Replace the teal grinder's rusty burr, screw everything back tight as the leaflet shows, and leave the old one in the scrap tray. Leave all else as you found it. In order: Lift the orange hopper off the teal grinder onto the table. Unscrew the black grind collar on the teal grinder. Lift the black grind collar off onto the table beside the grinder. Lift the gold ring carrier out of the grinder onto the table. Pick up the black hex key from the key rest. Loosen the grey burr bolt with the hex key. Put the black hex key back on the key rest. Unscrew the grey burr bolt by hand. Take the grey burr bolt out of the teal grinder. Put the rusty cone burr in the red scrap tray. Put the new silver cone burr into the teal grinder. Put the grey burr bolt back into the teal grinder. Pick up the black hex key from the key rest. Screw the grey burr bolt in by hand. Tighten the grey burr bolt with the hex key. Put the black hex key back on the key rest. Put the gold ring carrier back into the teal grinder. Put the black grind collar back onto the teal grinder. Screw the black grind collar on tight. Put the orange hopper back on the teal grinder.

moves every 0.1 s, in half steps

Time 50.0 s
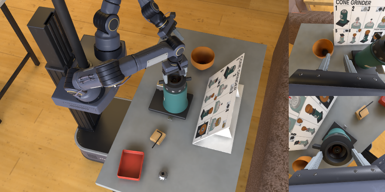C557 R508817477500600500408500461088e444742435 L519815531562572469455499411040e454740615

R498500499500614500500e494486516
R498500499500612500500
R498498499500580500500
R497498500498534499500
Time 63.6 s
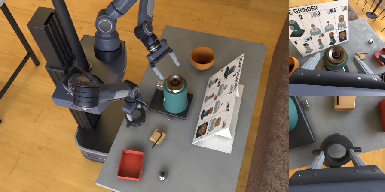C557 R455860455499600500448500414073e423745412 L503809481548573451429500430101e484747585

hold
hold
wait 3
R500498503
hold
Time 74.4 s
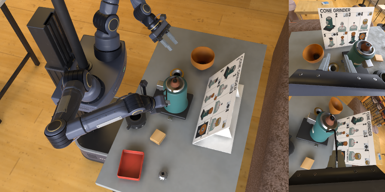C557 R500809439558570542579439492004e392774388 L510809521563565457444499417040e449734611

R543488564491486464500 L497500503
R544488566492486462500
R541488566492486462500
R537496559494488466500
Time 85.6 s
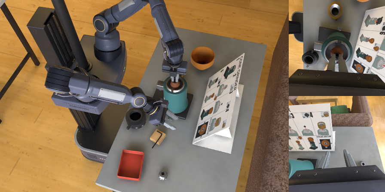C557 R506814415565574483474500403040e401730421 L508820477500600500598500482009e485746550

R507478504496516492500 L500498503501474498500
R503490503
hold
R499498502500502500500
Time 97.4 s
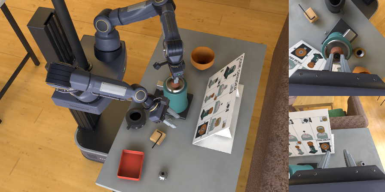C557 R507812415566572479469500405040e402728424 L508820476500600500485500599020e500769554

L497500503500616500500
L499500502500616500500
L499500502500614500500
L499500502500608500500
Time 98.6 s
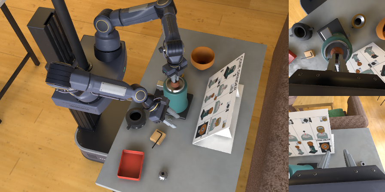C557 R507812415566572479469500405040e401728424 L508820476500600500583500556009e501774553

hold
L500498503501492498500
L500498503501454498500e500500497
L500498503500412500500
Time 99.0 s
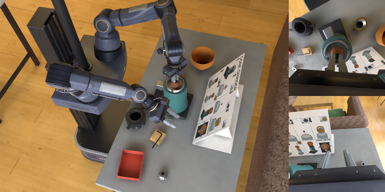C557 R507812415566572479469500405040e401728424 L508820476500600501570500572009e501774553

L500498503498390499500
L500498503500386500500
L500498503501384498500
L499498502501386498500e494486501
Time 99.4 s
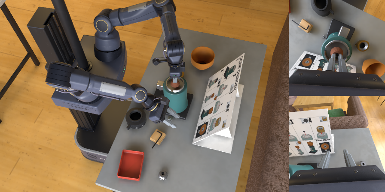C557 R507812415566572479469500405040e402728424 L508820476499600501497499600009e500771554

L499498502500384497500
L499498502498384499500
L499498502500386500500
L499498502500386500500
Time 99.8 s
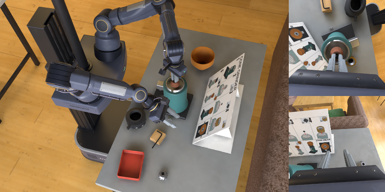C557 R507812415566572479469500405040e402728424 L508820477499600500425499566009e499767554

L499498502498384499500
L499498502500386497500e493484502
L499498502501384498500
L499498502500386500500
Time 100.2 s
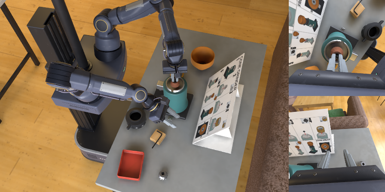C557 R507812415566572478469500405040e402728424 L508820477500600500400500500009e497763554

L499498502498386499500
L500498503498384499500
L500498503500386500500
L500498503501384498500
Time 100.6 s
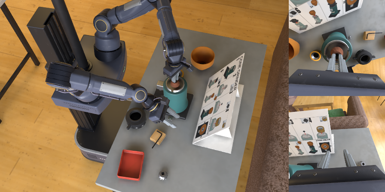C557 R507812415566572479469500405040e402728424 L508820477499600499431499428009e494758554

L500498503501386498500
L500498503501384498500e488484495
L500498503500384500500
L500498503500386500500
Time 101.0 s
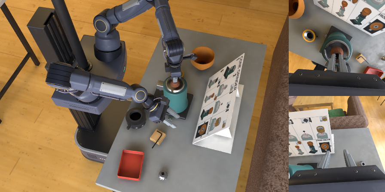C557 R507813415566572479469500405040e402728424 L508820476499600500515500401009e492754553

L500498503501384498500
L500498503501384498500
L500498503501386498500
L500498503501384498500
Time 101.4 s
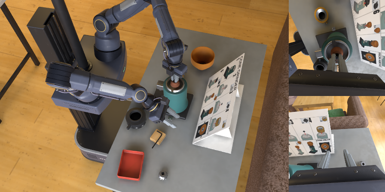C557 R507812415566572479469500405040e402728424 L508820476500600500582500443009e488749551

L500498503501386498500
L500498503500390500500
L500498503500430500500
hold
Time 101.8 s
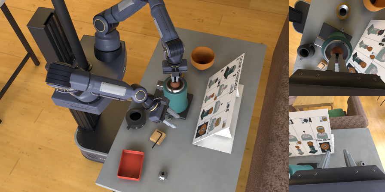C557 R507812415566572479469500405040e402728424 L508820476500600500600500502009e484745549

L500498503501496498500
hold
hold
L500498503498502499512
hold
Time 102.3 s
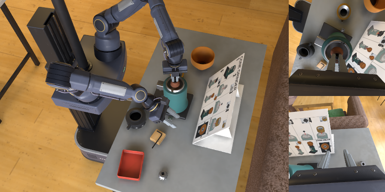C557 R507812415566572479469500405040e402728424 L508820476500600500600500502009e484745549

hold
hold
L496500502500508500500
L496498502500546500500
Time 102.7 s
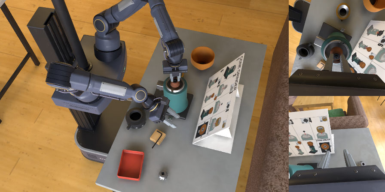C557 R507812415566572479469500405040e402728424 L509820476500600500600500502021e484745550

L497498503500588500500e519520508
L500498503500608500500
L500498503500612500500
L499498502500614500500
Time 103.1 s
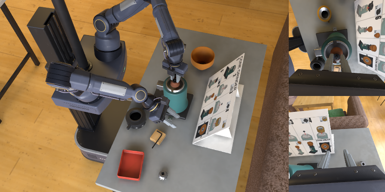C557 R507812415566572479469500405040e402728424 L509820477500600500578500437021e488749551

L497498500500616500500
L497498503500616500500
L497498503500614500500
L497498503500616500500e520528507
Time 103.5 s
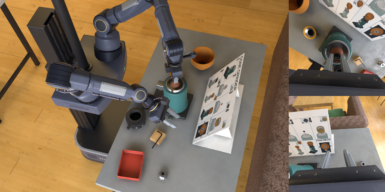C557 R507812415566572479469500405040e402728424 L508819477500600500507500400021e491753553

L499500502500616500500
L499500502500614500500
L499500502500616500500
L499498502500614500500
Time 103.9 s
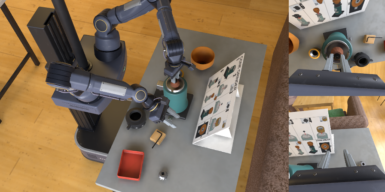C557 R507812415566572479469500405040e402728424 L508820476500600500431500427021e494758554

L499498502499614502500
L499498502499612502500
L499500502500616500500e513528503
L497500503500616500500
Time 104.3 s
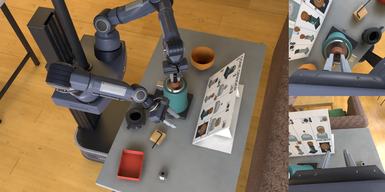C557 R507812415566572479469500405040e402728424 L508819476499600500401499489021e497763554

L497500503500616500500
L499498502500616500500
L499498502500616500500
L499498502500616500500
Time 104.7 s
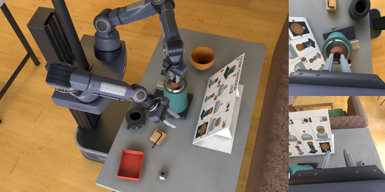C557 R507812415566572479469500405040e402728424 L508819476500600500431500572021e499767554

L497500503500616500500e510526498
L497500503500616500500
L499498502500614500500
L499498502500614500500
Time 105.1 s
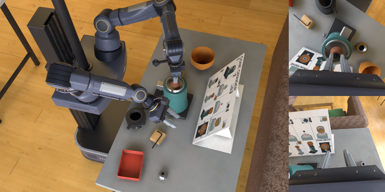C557 R507812415566572479469500405040e401728424 L508820477500600500506500600021e500771554

L499500502500614500500
L497502503500616500500
L499500502500608500500e507522495
L499500502500570500500
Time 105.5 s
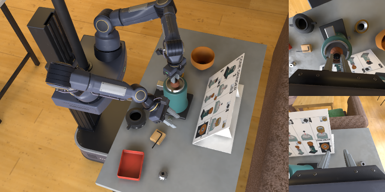C557 R507812415566572479469500405040e401728424 L508820477500600500575500566021e501774553

hold
hold
L497498503500500500480
hold
hold
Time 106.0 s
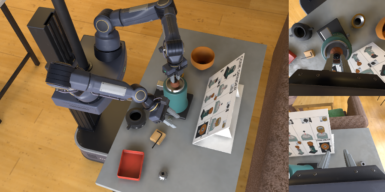C557 R507812415566572479469500405040e401728424 L508820477500600500583500556021e502775553

hold
hold
hold
L500500503500492500500
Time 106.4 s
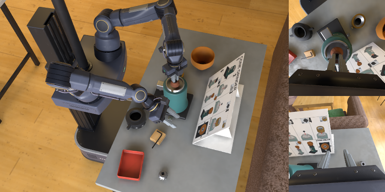C557 R507812415566572479469500405040e401728424 L508820477500600500583500556009e502775553

L500500503501454498500
L500498503501412498500
L500498503500390500500
L500498503500386500500
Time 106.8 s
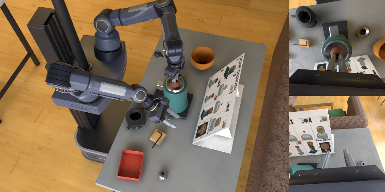C557 R507812415566572479469500405040e402728424 L508820477500600500555500584009e501773554

L500498503501384498500e496488502
L500498503501386498500
L500498503501384498500
L500498503500386497500
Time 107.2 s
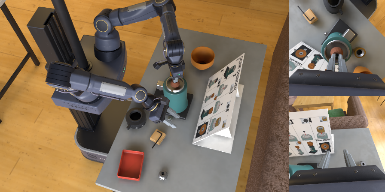C557 R507812415566572479469500405040e402728424 L508820476499600500468499595009e500770554

L500498503500382497500
L500498503498386499500
L500498503500384500500e494486501
L500498503500384500500
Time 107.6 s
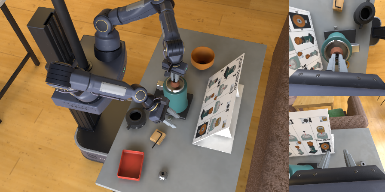C557 R507812415566572479469500405040e402728424 L508820476499600500413500550009e498765554

L500498503501386498500
L500498503501384498500
L500498503501386498500
L500498503500384497500
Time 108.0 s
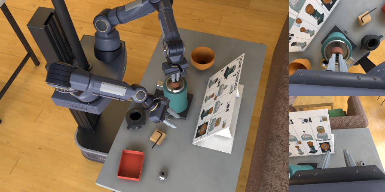C557 R507812415566572479469500405040e402728424 L508820476499600500408499461009e496761554

L500498503500386497500e488482498
L500498503501384498500
L500498503500384500500
L500498503501384498500
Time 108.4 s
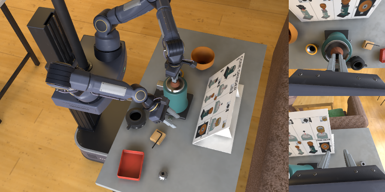C557 R507813415566572479469500405040e402728424 L508820476499600500456500410009e493757554

L500498503501386498500
L500498503501386498500
L500498503500386497500
L500498503500386497500
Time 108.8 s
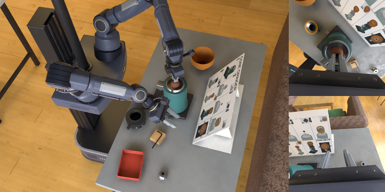C557 R507812415566572479469500405040e402728424 L508820476500600500544500410009e490752552

L500498503500384500500e486482491
L500498503500386500500
L500498503501388498500
L500498503501392498500
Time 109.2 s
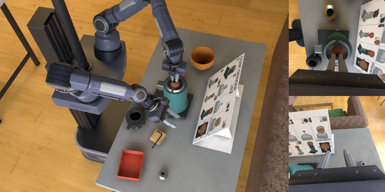C557 R507812415566572479469500405040e402728424 L508820476500600500595500470009e486747551

L500498503501428498500
hold
L500498503498496499500
L500498503498500499500
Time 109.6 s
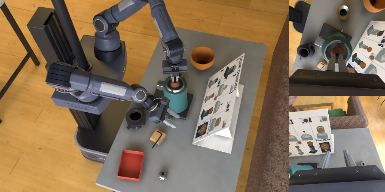C557 R507813415566572479469500405040e402728424 L508820477500600500600500502009e485746550

hold
L500498503501500498511
hold
hold
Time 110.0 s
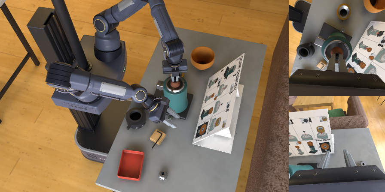C557 R507812415566572479469500405040e402728424 L508820476500600501600500502009e484745550

hold
hold
hold
L497500500500510500500
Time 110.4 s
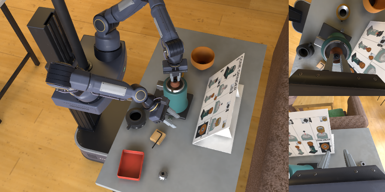C557 R507812415566572479469500405040e402728424 L509820477500600501600500502020e484745550

L497498500500546500500
L499498502499586502500
L497498503499610502500e523524514
L497498503500614500500
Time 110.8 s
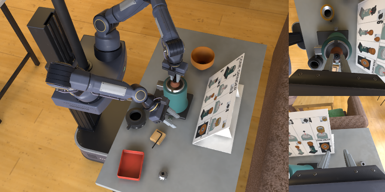C557 R507812415566572479469500405040e402728424 L508819477500600500588500453020e487748551

L499498502500614500500
L499498502500616500500
L499500502500614500500
L497498503500612500500
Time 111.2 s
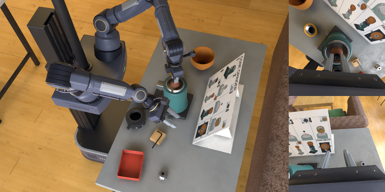C557 R507812415566572479469500405040e402728424 L508819476500600500517500401020e491753552

L497498503500612500500
L499500502500614500500e518530507
L499500502500616500500
L500498503499612502500
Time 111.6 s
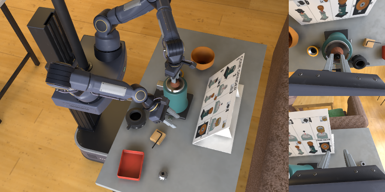C557 R507813415566572479469500405040e401729424 L508819477500600500449500414020e494758553

L499498502499614502500
L497500503500614500500
L497500500498614499500
L497498500500614500500
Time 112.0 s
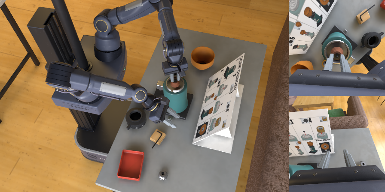C557 R507812415566572479469500405040e401728424 L508819476500600500401500487020e496762554

L497498503500614500500e514528499
L497498503500614500500
L500500503500616500500
L499500502500616500500
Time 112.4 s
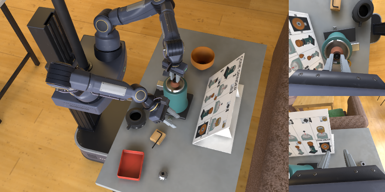C557 R507812415566572479469500405040e402728424 L508819476500600500422500563020e498767554

L499498502500612500500
L497498503500614500500
L499500502500614500500
L499500502500614500500e509524495
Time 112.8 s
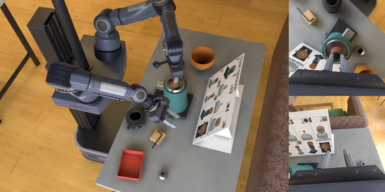C557 R507812415566572479469500405040e402728424 L508819476500600500491500600020e500770554

L499500502500614500500
L497500503500608500500
L497500503500570500500
L499500502500526500500
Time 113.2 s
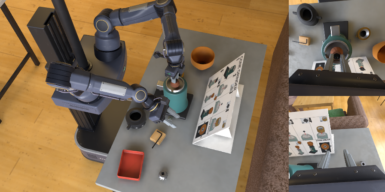C557 R507812415566572479469500405040e402728424 L508820477500600500550500586020e501773554

hold
L499498502500500500480
hold
hold
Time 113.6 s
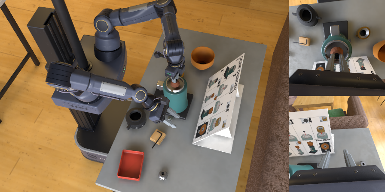C557 R507812415566572479469500405040e402728424 L508820476500600500551500586009e501773553

hold
hold
hold
L497498503500492500500
L497498503500456500500
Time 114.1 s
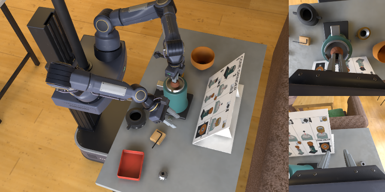C557 R507812415566572479469500405040e402728424 L508820476500600500547500588009e501773554

L497498503500414500500
L497498503501390498500e496490499
L497498503500388500500
L497498503500386500500
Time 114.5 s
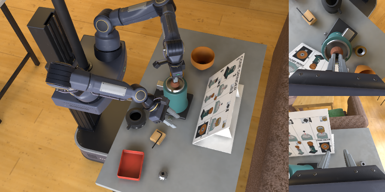C557 R507813415566572479469500405040e402728424 L508820477500600500474500596009e500771554

L499498502500388500500
L499498502500384500500
L499498502500386500500
L499498502500386500500e493484499
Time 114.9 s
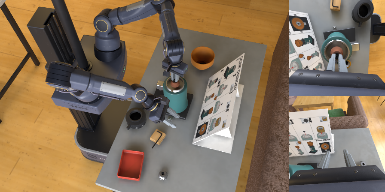C557 R507812415566572479469500405040e402728424 L508820477499600500412499548009e498766554

L499498502500388500500
L499498502500384500500
L499498502501388498500
L500498500500386497500
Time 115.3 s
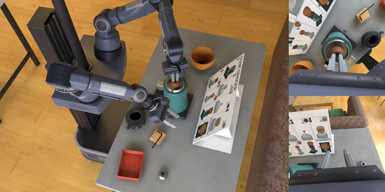C557 R507812415566572479469500405040e402728424 L508820477499600500405499469009e496762554

L500498500498386499500e491484498
L502498501498384499500
L502498501500384500500
L502498501501386498500
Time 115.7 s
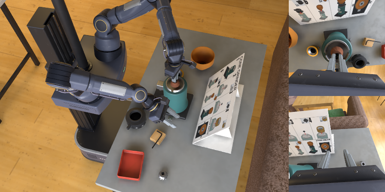C557 R507812415566572479469500405040e402728424 L508820477499600500457499410009e494758554

L502498501501386498500
L502498501500386497500
L502498501500386497500
L500498503501386498500e487482494
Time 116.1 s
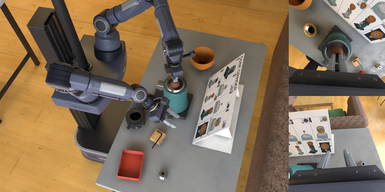C557 R507812415566572478469500405040e402728424 L508820476500600500525500403009e491753553

L500498503501384498500
L500498503501384498500
L500498503501384498500
L500498503500384500500
